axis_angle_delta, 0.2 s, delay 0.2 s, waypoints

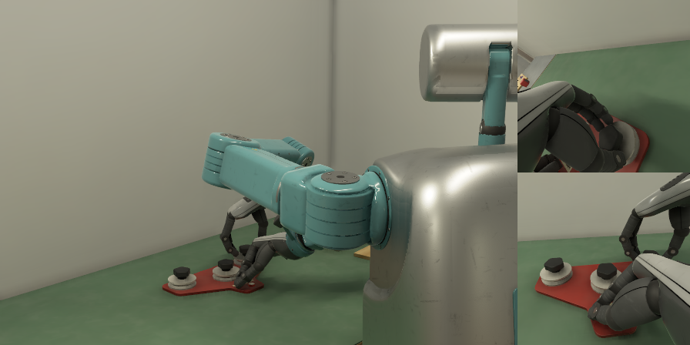R 458 314 18, -7 66 -75, 99 12 1, 0, tips 18 42 124, 17 51 125, 6 45 63. L 594 275 38, 0 -1 -100, 11 -99 1, 38, tips 15 -20 124, 24 -73 125, 6 -73 125. Base. Camera -842 562 550, 95 -21 -23, -22 -98 -1

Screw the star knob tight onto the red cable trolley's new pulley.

right position: 0.1 -0.1 -0.7; rotation: -0.78 0.60 -0.19 1.1; thumb: -0.1 1.9 -0.8; index: 0.3 -1.9 -0.8; middle: 0.0 0.0 0.1
left position: 0.1 0.0 0.1; rotation: 0.01 0.00 1.00 26.0; gripper: 2.5; thumb: 0.0 -0.7 0.0; index: 0.0 0.7 0.0; middle: 0.0 0.7 0.0
